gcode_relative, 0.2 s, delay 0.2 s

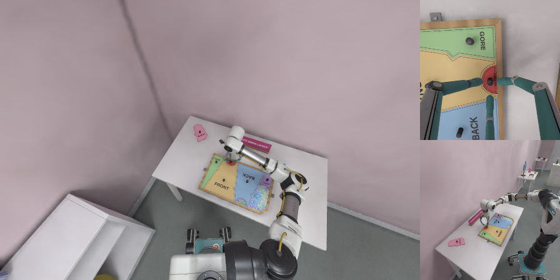R 587 -168 65, 0 -1 -100, 53 -85 1, 33, tips 0 -23 200, 20 11 199, -20 12 199. Base. Camera 82 -10 1062, 56 -2 -83, -4 -100 0

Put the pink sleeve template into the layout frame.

G91 G1 X1.1 Y0.1 Z-0.7 A0.0 B0.0 C0.0 S33.4
M100 (base) 35.5 15.4 3.0
